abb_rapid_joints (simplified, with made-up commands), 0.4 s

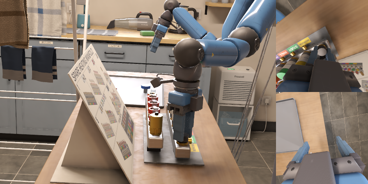R joints 17 12 119 6 -111 -13, 518 -323 993, 34 0 -94, 0 -100 0, 94. L joints 52 47 50 0 -97 90, 454 698 931, -1 1 -100, 62 78 0, 30. Torso joints 707. Base. Camera 577 1770 1338, 0 -96 -27, -100 -2 5
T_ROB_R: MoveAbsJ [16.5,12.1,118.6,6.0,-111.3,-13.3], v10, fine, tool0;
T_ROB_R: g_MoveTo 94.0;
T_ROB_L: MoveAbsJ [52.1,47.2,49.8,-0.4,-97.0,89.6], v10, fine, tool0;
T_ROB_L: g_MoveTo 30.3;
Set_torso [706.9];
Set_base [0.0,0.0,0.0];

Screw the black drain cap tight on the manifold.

T_ROB_R: MoveAbsJ [16.5,12.1,118.5,5.9,-111.3,-13.3], v10, fine, tool0;
T_ROB_L: MoveAbsJ [52.2,47.5,49.2,-0.1,-97.0,38.4], v10, fine, tool0;
T_ROB_L: g_MoveTo 0.0;
Set_base [0.0,0.2,0.0];
